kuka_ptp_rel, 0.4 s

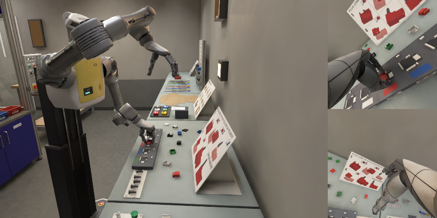R joints 100 47 -59 107 -104 99 -102, 541 -25 1334, 0 0 -100, 100 0 0, 104, tips 9 -10 133, 25 112 135, 7 113 135, -11 113 131. L joints -1 21 -58 128 -30 -102 65, 385 139 889, 1 11 -99, -97 -26 -4, 13, tips 15 -29 134, 17 -70 136, 7 -48 68, -11 -47 60. Torso joints 851. Base. Camera 878 -980 1475, -31 90 -30, 95 32 -3

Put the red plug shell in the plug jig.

R: PTP_REL {A1 -0.05, A2 0.04, A3 0.00, A4 -0.03, A5 -0.01, A6 -0.05, A7 -0.07}
L: PTP_REL {A1 -2.45, A2 2.04, A3 2.04, A4 2.16, A5 1.97, A6 5.55, A7 2.26}
L: GRIP(0.0)
